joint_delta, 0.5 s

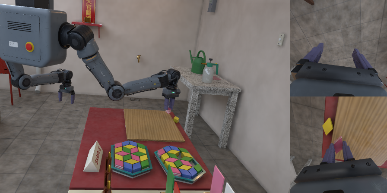R joints 21 22 51 81 -11 -111 -91, 381 -671 835, 0 0 -100, -74 68 0, 27. L joints 13 -3 -13 81 1 -94 12, 497 139 684, 0 0 -100, 0 100 0, 94. Torso joints 381. Base. Camera -1051 -904 1340, 92 25 -30, 29 -95 11

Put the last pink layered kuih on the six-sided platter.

R420501638570523473385497 L500500499499500501501500
